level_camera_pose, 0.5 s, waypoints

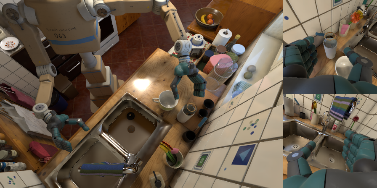R -373 781 117, 84 11 -53, -46 -35 -81, 99, tips 0 -64 181, 43 61 184, 14 61 184, -14 61 184, -43 61 184. L 252 702 339, 12 49 -86, -99 2 -12, 100, tips 0 64 181, 43 -62 184, 14 -62 184, -14 -62 184, -43 -62 184. Camera 909, -1 90 44, 100 2 0
R407695279584511447454465419099t500500500i500500500m500500500r500500500l500500500 L563675335512549414401502488100t500500500i500500500m500500500r500500500l500500500

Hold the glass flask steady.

R407695279584511447454465419100t500499500i500501500m500501500r500501500l500501500 L563678331t500501500i500500499m500500499r500500499l500500499
